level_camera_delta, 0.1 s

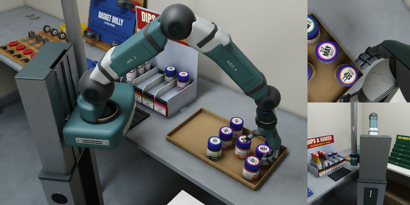R 335 817 850, -40 86 31, 74 51 -45, 68, tips 15 5 124, 24 88 125, 6 88 125. Base. Camera 963, -2 58 81, 100 3 0

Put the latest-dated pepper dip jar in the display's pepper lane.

R501524500500501500504t500498500i500502500m500502500
